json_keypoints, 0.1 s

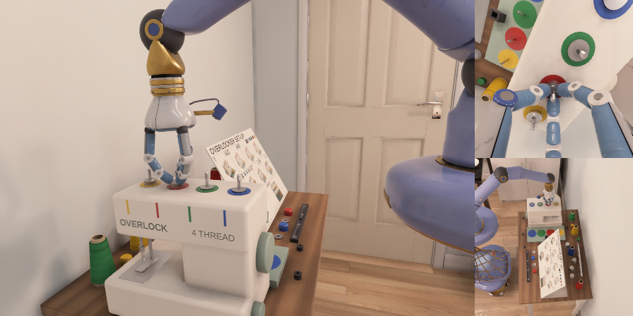R 608 184 262, 0 0 -100, 1 100 0, 11, tips 0 -14 146, 12 6 146, -12 6 146. Base. Camera 318 642 414, 33 -92 -23, -94 -33 -4
{"arm": {"points": [608.0, 184.4, 381.6, 607.6, 168.8, 261.6, 607.9, 199.8, 261.6], "thumb": [0.0, -13.8, 145.6], "index": [12.3, 6.4, 145.8], "middle": [-11.6, 5.8, 145.7]}, "base": [0.0, 0.0, 0.000]}

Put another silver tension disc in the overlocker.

{"arm": {"points": [608.0, 184.8, 380.7, 607.8, 174.7, 260.7, 607.9, 194.8, 260.7], "thumb": [0.0, -10.9, 144.4], "index": [7.3, 4.3, 143.5], "middle": [-6.6, 3.7, 143.4]}, "base": [-0.1, 0.2, 0.000]}
